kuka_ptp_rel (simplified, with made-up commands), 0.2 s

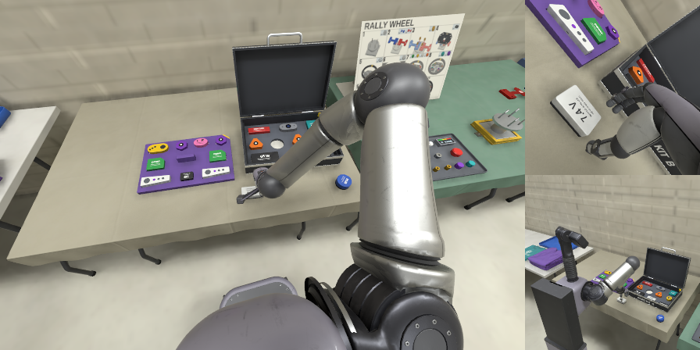R joints 119 23 25 123 32 47 -48, 450 -92 57, 0 0 -100, 100 -3 0, 53, tips 12 6 105, 20 72 106, 6 72 105, -8 34 55. Torso joints 744. Base. Head -14 57. Camera 118 -17 663, 52 -13 -84, -25 -97 0

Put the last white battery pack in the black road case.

PTP_REL {A1 0.03, A2 0.11, A3 -0.05, A4 0.07, A5 -0.12, A6 0.00, A7 0.03}
GRIP(52.3)
SET_base({forward 9.0, left 41.1, turn_left -3.03})
